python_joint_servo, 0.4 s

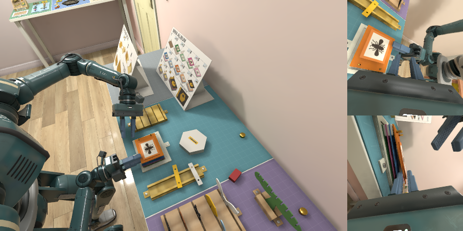R joints 7 17 -68 113 106 71 -19, 409 -24 43, 100 -1 1, -1 16 99, 13. L joints 78 43 -84 99 -52 67 -36, 403 46 122, -34 -70 -63, -89 2 45, 26. Torso joints 357. Base. Camera 434 -433 711, 22 62 -75, 91 -40 -7
right.servo_j([0.125, 0.302, -1.182, 1.964, 1.847, 1.234, -0.325])
right.gripper.move(0.013)
left.servo_j([1.353, 0.754, -1.466, 1.720, -0.902, 1.164, -0.625])
left.gripper.move(0.026)
torso.move(0.357)
base.move(0.000, 0.000, 0.000)

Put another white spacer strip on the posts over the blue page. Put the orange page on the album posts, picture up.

right.servo_j([0.152, 0.339, -1.259, 2.098, 1.882, 1.318, -0.426])
left.servo_j([1.458, 0.799, -1.480, 1.697, -0.977, 1.283, -0.640])
